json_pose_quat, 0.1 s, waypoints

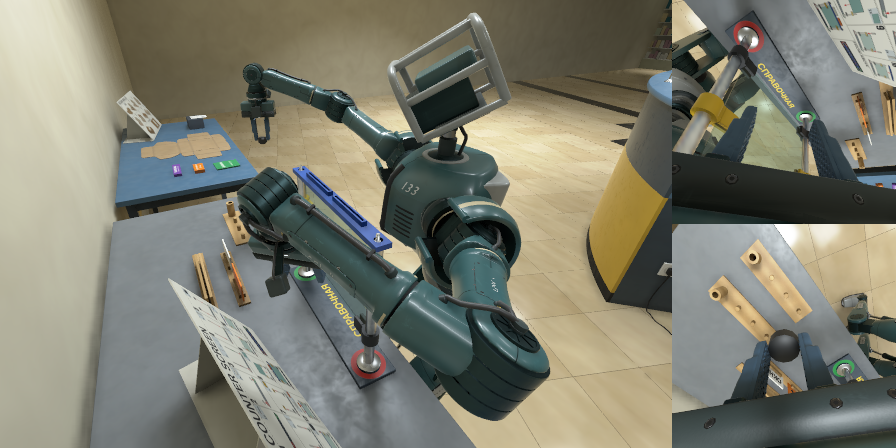R 499 -509 356, -2 1 -100, -100 8 2, 31. L 358 243 340, -16 -40 -90, 94 -35 -1, 56. Base. Camera 340 710 721, -7 -85 -52, -100 9 0
{"right": {"position": [0.499, -0.509, 0.356], "rotation": [0.002, 0.679, -0.734, -0.010], "gripper": 0.031}, "left": {"position": [0.358, 0.243, 0.340], "rotation": [0.121, 0.801, 0.558, -0.183], "gripper": 0.056}, "base": [0.000, 0.000, 0.000]}

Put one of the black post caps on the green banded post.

{"right": {"position": [0.519, -0.423, 0.393], "rotation": [0.001, 0.679, -0.734, -0.015], "gripper": 0.000}, "left": {"position": [0.357, 0.243, 0.340], "rotation": [0.122, 0.797, 0.563, -0.180]}}
